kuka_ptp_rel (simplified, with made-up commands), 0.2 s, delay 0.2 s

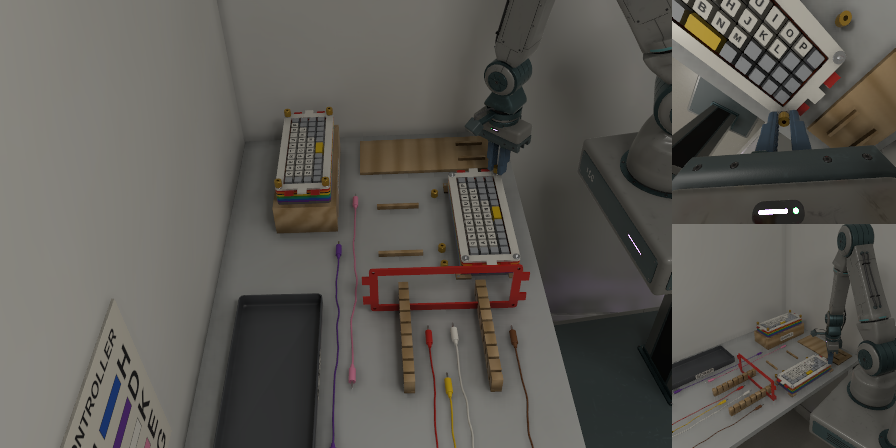R joints 27 28 -7 141 15 11 95, 322 -173 61, 0 -1 -100, 61 -80 0, 14. Torso joints 552. Base. Camera 739 930 980, -4 -73 -68, -99 12 -7

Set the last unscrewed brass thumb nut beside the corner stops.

PTP_REL {A1 2.88, A2 0.06, A3 3.34, A4 -0.23, A5 -9.13, A6 0.54, A7 -13.44}
GRIP(0.0)
